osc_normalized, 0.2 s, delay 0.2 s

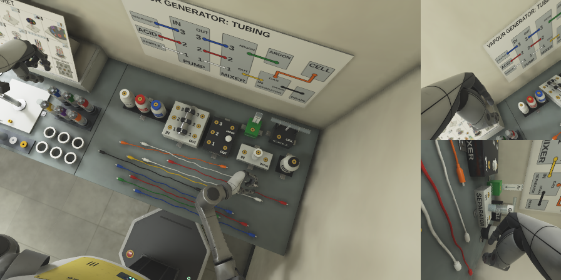R 506 -308 80, 1 -82 -57, 100 1 0, 10, tips 15 32 134, 17 69 135, 7 47 80, -11 43 72. L 545 408 537, 0 0 -100, -100 0 0, 9, tips 16 -32 134, 17 -68 135, 7 -47 80, -11 -43 71. Base. Camera 372 -164 1231, 22 8 -97, 35 -94 0

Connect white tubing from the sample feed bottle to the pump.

[0.000, 0.000, 0.000, 0.000, 0.000, 0.000, 0.80, 0.000, 0.000, 0.000, 0.000, 0.000, 0.000, 0.000, 0.000, 0.000, 0.000, 0.000, 0.000, 0.078, 0.070, -0.220, 0.042, 0.033, 0.037, 0.82, 0.000, 0.000, 0.000, 0.000, 0.000, 0.000, 0.000, 0.000, 0.000, 0.000, 0.000, 0.000, 0.000, 0.000, 0.000]
